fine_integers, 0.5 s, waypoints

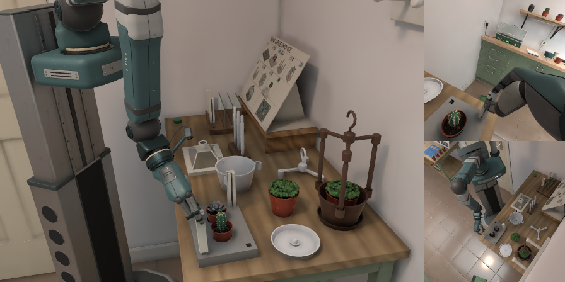R 459 -194 138, 38 17 -91, 55 -83 7, 7, tips 16 30 124, 16 61 126, 7 45 64. Base. Camera 777 -799 652, -37 82 -43, 92 39 -5
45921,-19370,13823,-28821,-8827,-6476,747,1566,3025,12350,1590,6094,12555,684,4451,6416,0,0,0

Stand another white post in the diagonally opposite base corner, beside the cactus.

46100,-19262,12911,-28799,-8853,-6513,0,1630,3562,12204,1663,5522,12403,682,4453,6432,-5,0,-2
